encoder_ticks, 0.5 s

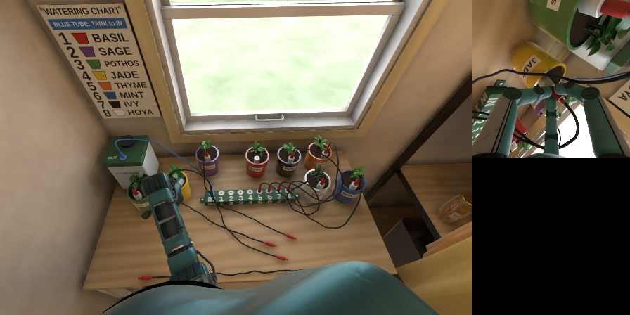R joints 13 18 89 -3 -98 13, 580 -153 144, 67 -35 -65, 58 -29 76, 9, tips 0 -8 146, 13 8 150, -13 7 150. Torso joints 745. Base. Head -40 52. Camera 84 -48 874, 48 -40 -78, -65 -76 0
2201,2251,3057,2017,938,2196,9,0,-8,146,13,8,150,-13,7,150,745,0,0,2048,1591,2635

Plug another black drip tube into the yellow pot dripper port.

2201,2253,3058,2018,925,2195,36,0,-35,155,20,11,152,-20,12,153,745,0,0,2048,1592,2635
